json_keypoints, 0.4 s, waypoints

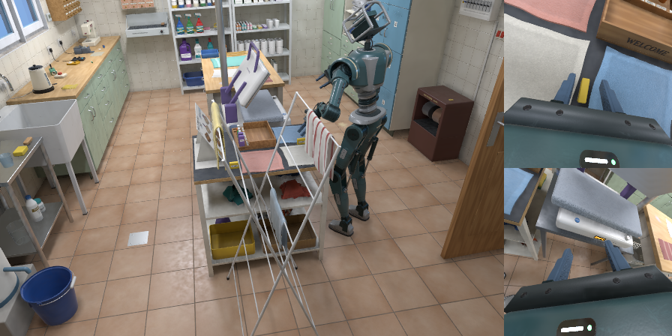R 451 -129 226, 65 50 -58, 76 -31 58, 60. L 218 392 85, 37 56 -74, 84 -54 1, 46. Base. Camera -1061 2100 1134, 61 -59 -52, -72 -70 -4
{"right": {"points": [373.0, -188.7, 294.8, 420.3, -116.1, 202.6, 480.7, -141.1, 248.8]}, "left": {"points": [173.7, 324.8, 173.7, 246.0, 374.6, 85.6, 190.9, 410.0, 84.7]}, "base": [0.0, 0.0, 0.000]}

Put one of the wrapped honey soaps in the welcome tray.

{"right": {"points": [373.1, -188.7, 294.7, 420.4, -116.1, 202.5, 480.8, -141.0, 248.7]}, "left": {"points": [173.7, 324.8, 170.4, 245.6, 374.4, 81.8, 190.5, 409.9, 81.2]}, "base": [-0.2, -0.1, 0.000]}
